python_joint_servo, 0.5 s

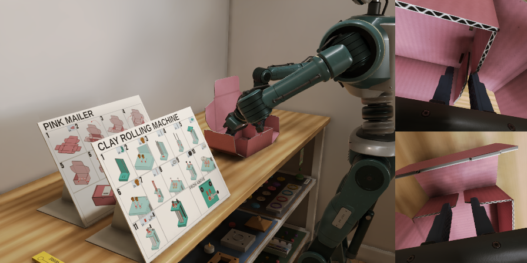R joints 58 33 -76 97 62 -88 -22, 445 -127 79, 2 0 -100, -99 13 -2, 31. L joints 54 30 -84 99 29 -70 69, 498 80 50, 50 -7 -86, 13 99 0, 24. Torso joints 467. Base. Camera -160 1498 570, 46 -84 -30, -87 -49 2
right.servo_j([1.010, 0.574, -1.327, 1.695, 1.083, -1.544, -0.376])
right.gripper.move(0.031)
left.servo_j([0.938, 0.520, -1.470, 1.728, 0.498, -1.219, 1.213])
left.gripper.move(0.024)
torso.move(0.467)
base.move(0.000, 0.000, 0.000)

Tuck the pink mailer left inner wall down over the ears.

right.servo_j([0.996, 0.570, -1.337, 1.684, 1.075, -1.530, -0.377])
left.servo_j([1.029, 0.714, -1.397, 2.003, 0.639, -1.347, 1.186])
left.gripper.move(0.055)
torso.move(0.468)
